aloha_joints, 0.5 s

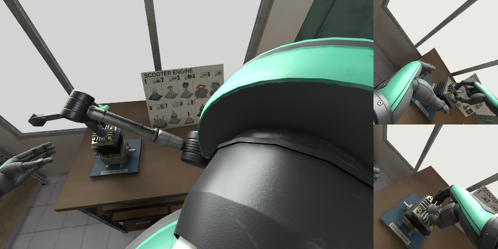R joints 26 15 -25 103 -6 -97 53, 523 -181 204, 2 1 -100, 85 -52 1, 29, tips 15 25 124, 24 69 125, 6 70 125, -10 40 64, -21 39 58. L joints 33 12 -25 64 89 -53 28, 564 -22 216, -23 -97 -12, -92 17 35, 96, tips 15 12 123, 21 -106 124, 4 -106 125, -13 -107 122, -28 -104 102. Torso joints 445. Base. Head -54 48. Camera 47 -64 643, 39 -55 -74, -81 -58 0
[0.572, 0.208, -0.437, 1.124, 1.562, -0.928, 0.492, 1.00, 0.015, 0.012, 0.123, 0.021, -0.106, 0.124, 0.004, -0.106, 0.125, -0.013, -0.107, 0.122, -0.028, -0.104, 0.102, 0.450, 0.266, -0.436, 1.791, -0.101, -1.693, 0.921, 0.30, 0.015, 0.025, 0.124, 0.024, 0.069, 0.125, 0.006, 0.070, 0.125, -0.010, 0.040, 0.064, -0.021, 0.039, 0.058, 0.445, 0.000, 0.000, 0.000, -0.948, 0.830]

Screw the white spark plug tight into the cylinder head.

[0.573, 0.207, -0.437, 1.123, 1.562, -0.928, 0.492, 1.00, 0.015, 0.012, 0.123, 0.021, -0.106, 0.124, 0.004, -0.106, 0.125, -0.013, -0.107, 0.122, -0.028, -0.104, 0.102, 0.461, 0.262, -0.433, 1.795, -0.103, -1.711, 0.920, 0.28, 0.015, 0.024, 0.125, 0.023, 0.067, 0.125, 0.006, 0.068, 0.125, -0.010, 0.040, 0.066, -0.021, 0.039, 0.060, 0.445, 0.000, 0.000, 0.000, -0.948, 0.830]
